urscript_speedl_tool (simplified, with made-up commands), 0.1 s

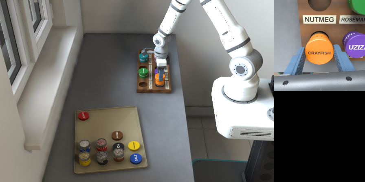R 127 1107 1552, 1 100 0, -7 0 100, 52. Base. Camera 1196, 0 62 79, 100 0 0

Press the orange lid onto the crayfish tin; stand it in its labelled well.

speedl(in_tool([0.000, -0.003, 0.053, 0.00, 0.00, 0.00]), a=5)
rq_move(158)
set_base([0.000, 0.000, 0.00])
